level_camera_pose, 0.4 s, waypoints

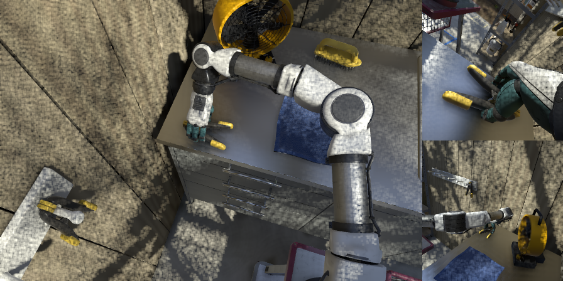R -45 794 453, 0 100 0, -31 0 -95, 53, tips 16 13 125, 21 82 126, 4 80 125, -13 79 121. Camera 810, -3 89 46, 100 3 0
R489698363500600500469500405053t500500500i500500500m500500500r500500500

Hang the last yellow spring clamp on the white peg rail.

R489692363500600500469500405038t502536491i499479496m501488497r501494499
